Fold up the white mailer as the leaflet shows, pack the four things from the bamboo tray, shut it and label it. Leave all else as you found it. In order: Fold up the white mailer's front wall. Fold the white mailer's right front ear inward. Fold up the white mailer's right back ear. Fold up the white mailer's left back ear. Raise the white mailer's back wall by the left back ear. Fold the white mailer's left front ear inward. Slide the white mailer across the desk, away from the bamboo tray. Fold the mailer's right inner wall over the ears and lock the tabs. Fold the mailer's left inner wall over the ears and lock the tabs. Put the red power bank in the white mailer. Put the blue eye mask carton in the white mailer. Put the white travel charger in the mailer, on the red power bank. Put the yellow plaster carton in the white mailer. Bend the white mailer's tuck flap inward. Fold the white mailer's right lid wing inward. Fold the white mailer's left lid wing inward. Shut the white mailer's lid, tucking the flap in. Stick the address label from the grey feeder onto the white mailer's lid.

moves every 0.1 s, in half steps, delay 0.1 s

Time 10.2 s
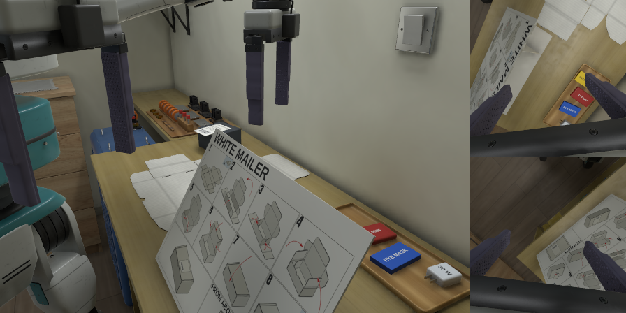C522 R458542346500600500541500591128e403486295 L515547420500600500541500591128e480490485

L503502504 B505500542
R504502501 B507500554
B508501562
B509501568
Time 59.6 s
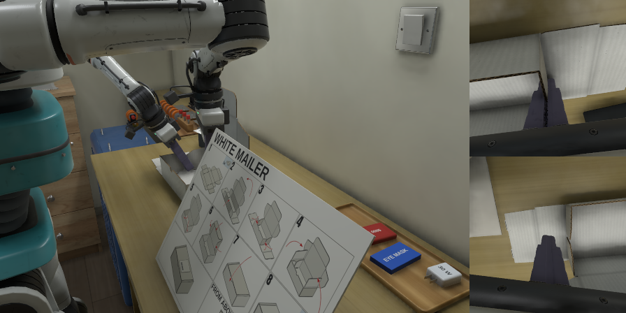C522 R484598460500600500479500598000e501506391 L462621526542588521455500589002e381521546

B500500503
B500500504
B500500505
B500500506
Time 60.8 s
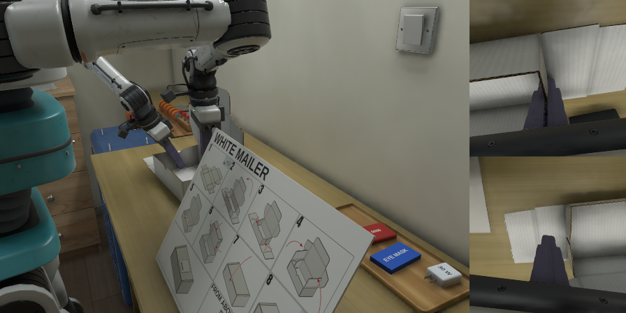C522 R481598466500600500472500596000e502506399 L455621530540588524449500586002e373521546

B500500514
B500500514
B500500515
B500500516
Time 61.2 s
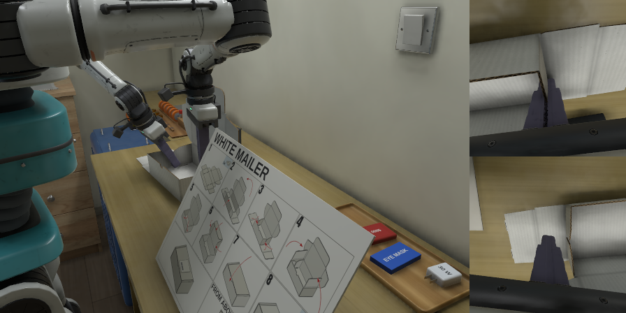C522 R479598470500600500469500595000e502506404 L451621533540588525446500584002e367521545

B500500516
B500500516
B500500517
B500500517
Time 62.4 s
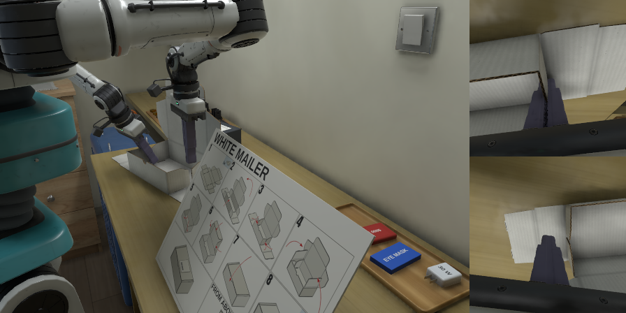C522 R469598485500600500454500589000e502506422 L430621542535588531433500574002e347521541

B500500517
B500500516
B500500516
B500500515
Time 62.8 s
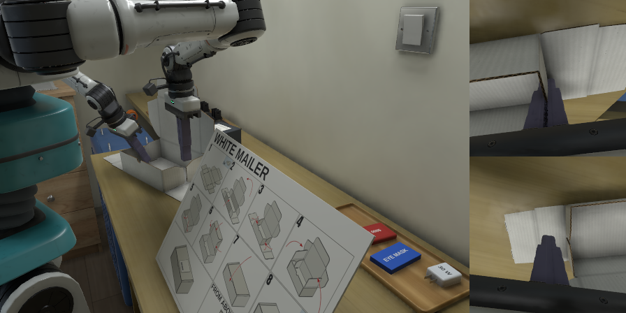C522 R465598489500600500449500586000e502506429 L423621544533588533429500570002e340521539

B500500515
B500500514
B500500514
B500500513
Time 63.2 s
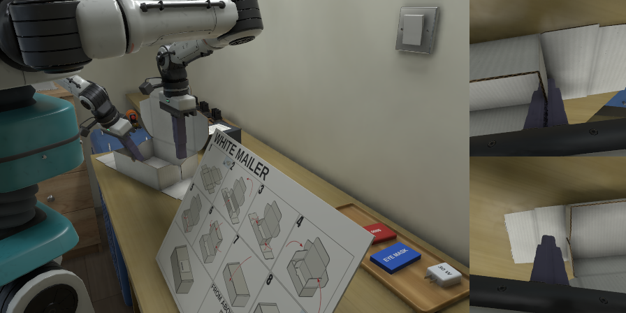C522 R461598493500600500445500584000e501506434 L417621546531588535426500567002e334521537

B500500512
B500500512
B500500511
B500500510
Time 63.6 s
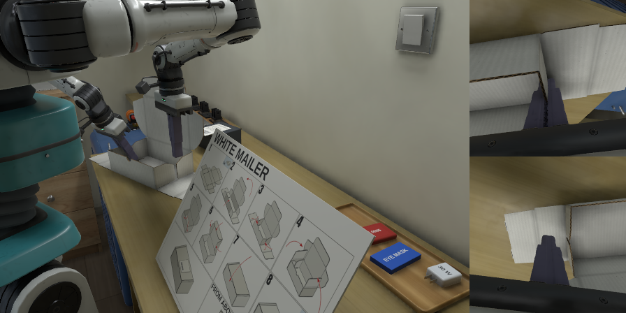C522 R458598496500600500442500581000e500506439 L412621547530588536423500564002e330521534

B500500509
B500500508
B500500507
B500500506
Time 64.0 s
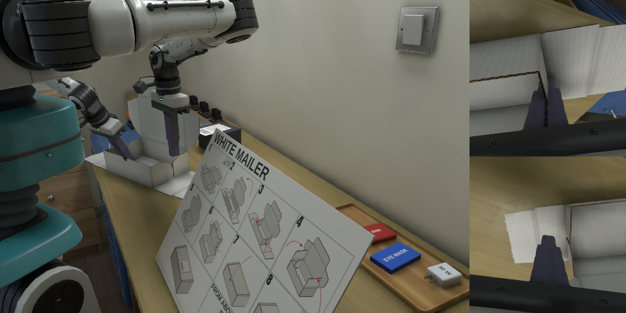C522 R456598498500600500440500580000e499506442 L408621548529588537422500562002e326521533

B500500505
B500500504
hold
B500500502
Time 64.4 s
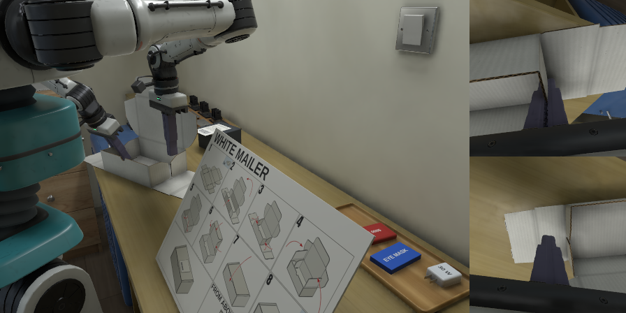C522 R454598499500600500438500579000e499506444 L406621548529588537420500561002e324521532

hold
hold
L501500502
hold
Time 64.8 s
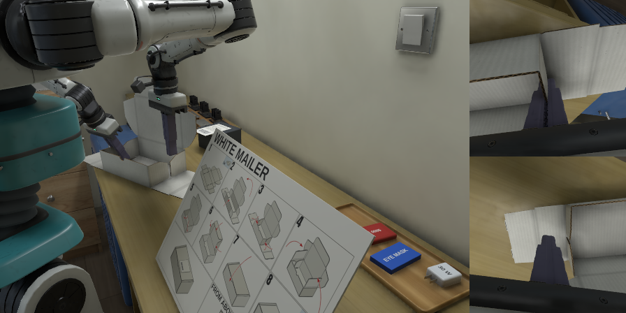C522 R454598499500600500438500578000e499506444 L405621548528588537420500560002e324521532

hold
R546508480500484500500 L500506500
R591518459500468500500 L500510500
R602534453501468502500
R591548457500472500500
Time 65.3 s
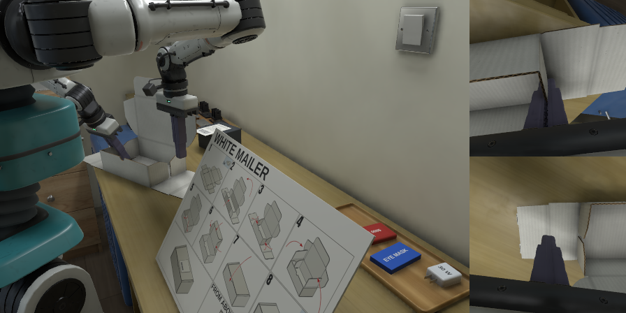C522 R464600495500600500429500570000e504507437 L405621549529588537420500560002e324521532

R572568464500482500500
R551578472
R528552483
R509516496499500498500
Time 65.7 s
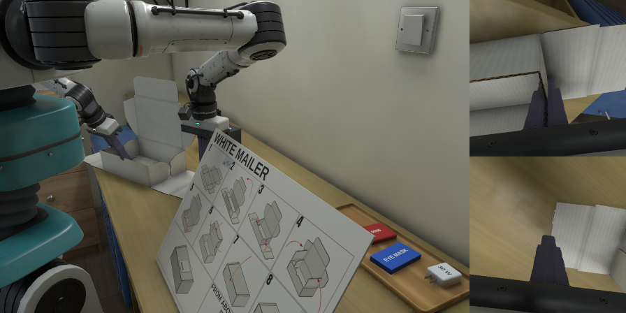C522 R480614486499600500420499560000e511513426 L406621549529588537420500560002e324521532

hold
hold
hold
hold
hold
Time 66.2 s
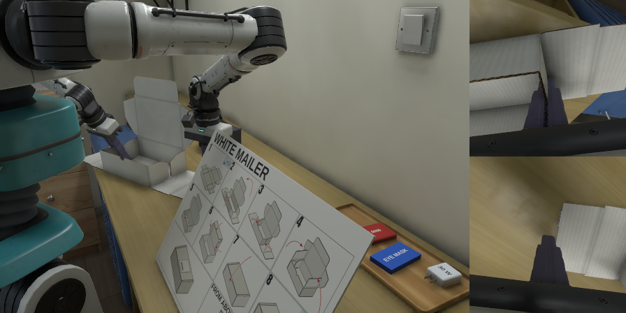C522 R481616486500600500420500560000e511514426 L406621549529588537420500560002e324521532

R499500503
hold
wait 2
R501514502
R501528502
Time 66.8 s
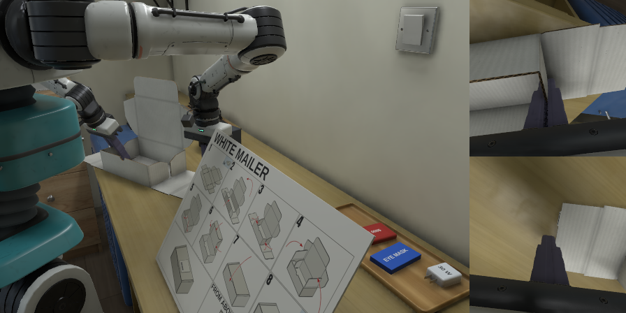C522 R481616486500600500420500560000e511514426 L406621549529588538420500560002e324521532

R500534500
R498532501
R494520507e493504511
R490508508
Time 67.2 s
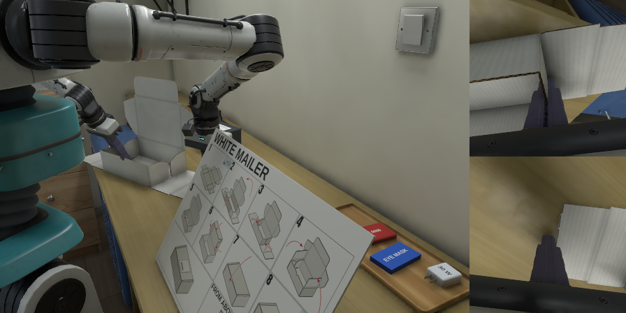C522 R481622486500600500420500560000e510518427 L406621549529588538420500560002e324521532

R490500508
R492500507
R492498507
R492496507
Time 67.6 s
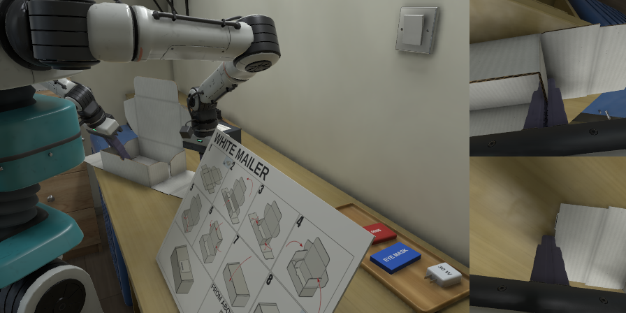C522 R480623487501600500420501560000e509518430 L406621549529588538420500560002e324521532

R494492507503500503500
R494488507505500507500
R492480507509500512500
R490474508513500518500
